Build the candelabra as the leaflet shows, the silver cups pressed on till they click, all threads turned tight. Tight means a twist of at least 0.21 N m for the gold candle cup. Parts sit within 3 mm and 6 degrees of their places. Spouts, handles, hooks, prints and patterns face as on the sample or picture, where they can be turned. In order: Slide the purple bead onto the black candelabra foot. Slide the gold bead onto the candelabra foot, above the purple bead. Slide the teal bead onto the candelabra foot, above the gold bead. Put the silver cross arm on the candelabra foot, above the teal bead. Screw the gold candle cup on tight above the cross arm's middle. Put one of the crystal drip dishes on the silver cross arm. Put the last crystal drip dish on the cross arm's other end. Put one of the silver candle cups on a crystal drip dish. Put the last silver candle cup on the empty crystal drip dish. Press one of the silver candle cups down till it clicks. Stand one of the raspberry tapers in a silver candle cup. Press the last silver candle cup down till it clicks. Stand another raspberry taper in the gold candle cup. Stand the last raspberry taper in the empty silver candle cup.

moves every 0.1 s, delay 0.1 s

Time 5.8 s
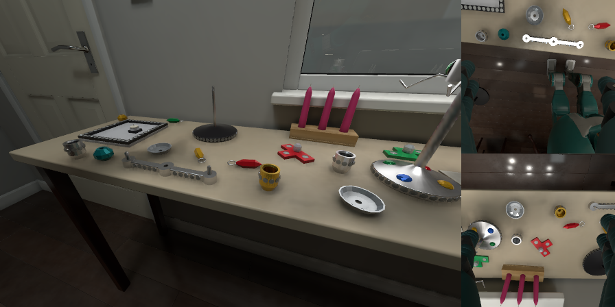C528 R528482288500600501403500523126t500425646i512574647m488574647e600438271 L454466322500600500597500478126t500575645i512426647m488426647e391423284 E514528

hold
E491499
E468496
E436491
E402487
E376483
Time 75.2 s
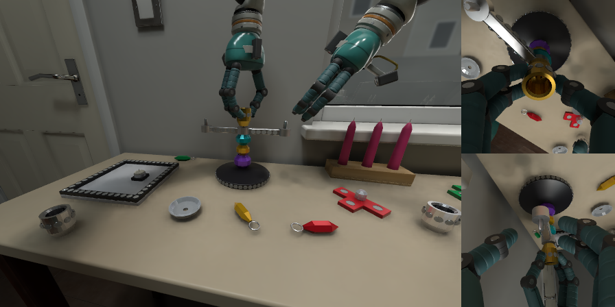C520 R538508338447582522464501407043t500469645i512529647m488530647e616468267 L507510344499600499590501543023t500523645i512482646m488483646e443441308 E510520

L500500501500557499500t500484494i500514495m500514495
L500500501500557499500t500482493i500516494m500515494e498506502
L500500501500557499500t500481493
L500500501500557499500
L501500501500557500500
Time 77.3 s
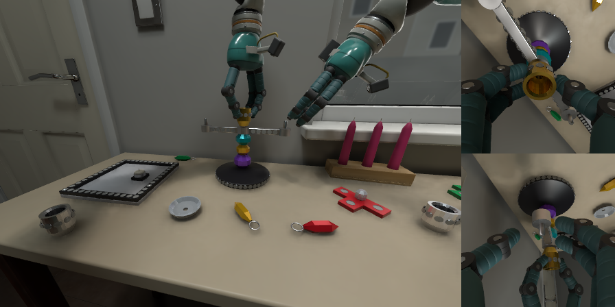C520 R536512339447582521464501407036t500473645i512525647m488526647e615469269 L507510345500600500428500431025t500524645i512482646m488483646e440451311 E510520

R488519505t500505500i500494500m500495500 L500500499500482500500t500503500i500497500m500497500
R492512504t500505500i500494500m500495500 L500500500500464500500t500503500i500497500m500497500
R496506501t500505500i500495500m500495500 L499500500500451500500e499493498
R499502500t500503499i500497499m500498499 L500499500500446500500t500499500i500497500m500497500
Rt500510497i500492497m500493498 L500499500500444500500i500496500m500496500
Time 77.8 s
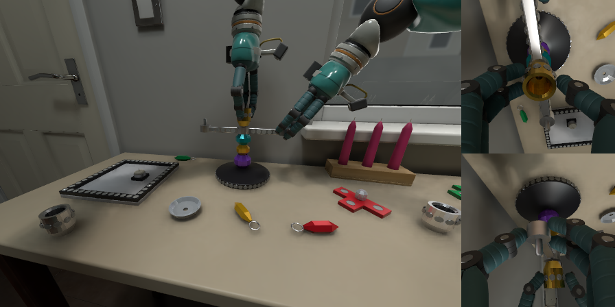C520 R531519341447582521464501407022t500480646i512518647m488519647e611474272 L507510344500600500475500403032t500528645i512478647m488479646e440450310 E510520

Rt500517493i500486494m500488495 L500500500500443500500i500497500m500496500
Rt500520491i500483493m500485494 L499500500500443500500
R500500500 L500500499500443500500e501491498
Rt500514495i500487496m500490497e500497501 L500500499500442500500
Rt500513495m500491497 L500500500500443500500
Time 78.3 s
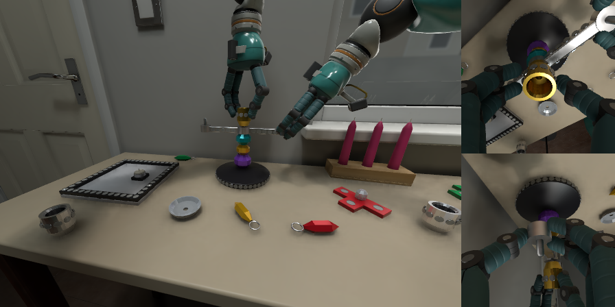C520 R531519341447582521464501407018t500482644i512517646m488517645e611474272 L507510344500600500572500430034t500526645i512475647m488475647e441446310 E510520

L500499500500443500500
L500500500500443500500
L501500499500443500500
L500500499500443501500e504491497
L500500500500443501500
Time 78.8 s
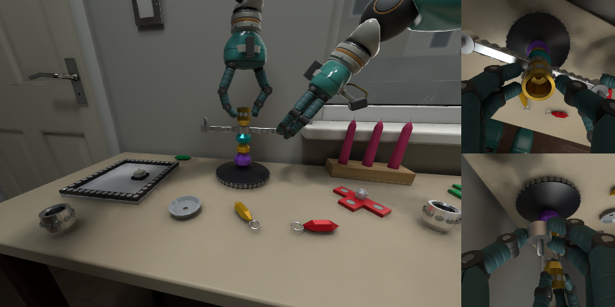C520 R531519341447582521464501407018t500482645i512517647m488517646e611473272 L507510344500600500596500528034t500526645i512475647m488475647e442443309 E510520

L501499500500443500500
L500501500500443500500e505491497
L500500500500443500500
L501499500500443500500
L501500500500443500500
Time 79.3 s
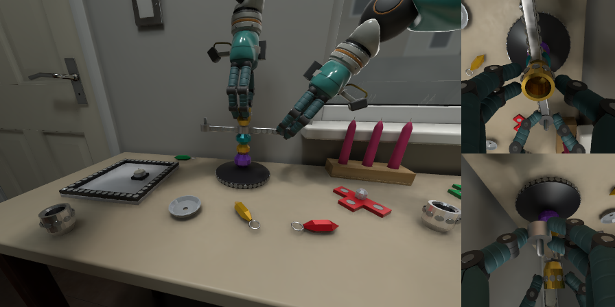C520 R531519341447582521464501407018t500482645i512517647m488517646e611473272 L507510344500600500524500597034t500526645i512475647m488475647e444438307 E510520

L500501500500443500500
L500500500500443500500e508488495
L500499500500443501500
L500499501500443500500
L500501501500443500500
